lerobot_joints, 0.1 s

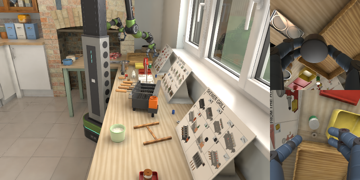R joints -4 6 74 -27 -54 -130, 527 -219 881, -7 5 -100, -82 57 9, 50, tips 0 -34 145, 12 33 146, -12 33 146. L joints 8 10 92 18 -66 153, 591 265 1026, 0 0 -100, 96 -29 0, 41, tips 0 30 145, 12 -28 146, -12 -29 146. Torso joints 837. Base. Camera -1338 -1340 1371, 75 54 -39, 59 -81 1
{"right_j1.pos": -4.4, "right_j2.pos": 5.7, "right_j3.pos": 73.8, "right_j4.pos": -26.7, "right_j5.pos": -54.2, "right_j6.pos": -129.9, "right_grip.pos": 40, "right_thumb_x.pos": 0.0, "right_thumb_y.pos": -34.0, "right_thumb_z.pos": 145.2, "right_index_x.pos": 11.5, "right_index_y.pos": 33.0, "right_index_z.pos": 146.2, "right_middle_x.pos": -11.5, "right_middle_y.pos": 33.0, "right_middle_z.pos": 146.1, "left_j1.pos": 8.5, "left_j2.pos": 10.0, "left_j3.pos": 91.9, "left_j4.pos": 17.9, "left_j5.pos": -65.5, "left_j6.pos": 152.6, "left_grip.pos": 33, "left_thumb_x.pos": 0.0, "left_thumb_y.pos": 29.6, "left_thumb_z.pos": 145.2, "left_index_x.pos": 11.5, "left_index_y.pos": -28.4, "left_index_z.pos": 146.1, "left_middle_x.pos": -11.5, "left_middle_y.pos": -29.4, "left_middle_z.pos": 145.8, "t1.pos": 837.4, "forward.pos": 0.0, "left.pos": 0.0, "turn_left.pos": 0.0}

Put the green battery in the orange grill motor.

{"right_j1.pos": -4.6, "right_j2.pos": 6.7, "right_j3.pos": 67.2, "right_j4.pos": -28.9, "right_j5.pos": -49.1, "right_j6.pos": -126.2, "right_grip.pos": 40, "right_thumb_x.pos": 0.0, "right_thumb_y.pos": -33.7, "right_thumb_z.pos": 145.1, "right_index_x.pos": 11.5, "right_index_y.pos": 33.1, "right_index_z.pos": 146.1, "right_middle_x.pos": -11.5, "right_middle_y.pos": 32.5, "right_middle_z.pos": 146.1, "left_j1.pos": 8.5, "left_j2.pos": 9.9, "left_j3.pos": 92.0, "left_j4.pos": 17.9, "left_j5.pos": -65.6, "left_j6.pos": 152.6, "left_grip.pos": 21, "left_thumb_x.pos": 0.0, "left_thumb_y.pos": 4.7, "left_thumb_z.pos": 137.6, "left_index_x.pos": 11.5, "left_index_y.pos": -6.9, "left_index_z.pos": 139.5, "left_middle_x.pos": -11.5, "left_middle_y.pos": -6.6, "left_middle_z.pos": 138.4, "t1.pos": 837.4, "forward.pos": -0.1, "left.pos": -0.2, "turn_left.pos": 0.0}
